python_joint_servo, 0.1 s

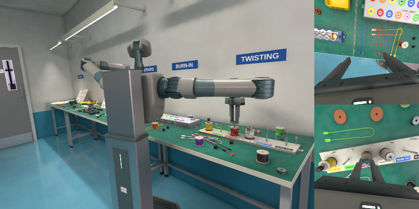R joints 63 86 -63 122 -92 91 -111, 425 -497 113, 0 0 -100, -55 -83 0, 31. L joints -9 118 16 120 117 -81 34, 430 447 283, 0 0 -100, 0 -100 0, 128. Torso joints 665. Base. Camera -865 -707 456, 83 53 -16, 53 -84 -6
right.servo_j([1.105, 1.503, -1.101, 2.128, -1.597, 1.590, -1.939])
right.gripper.move(0.031)
left.servo_j([-0.162, 2.065, 0.279, 2.100, 2.041, -1.405, 0.601])
left.gripper.move(0.128)
torso.move(0.665)
base.move(0.000, 0.000, 0.000)

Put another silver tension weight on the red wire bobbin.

right.servo_j([1.072, 1.501, -1.123, 2.126, -1.628, 1.545, -1.939])
right.gripper.move(0.021)
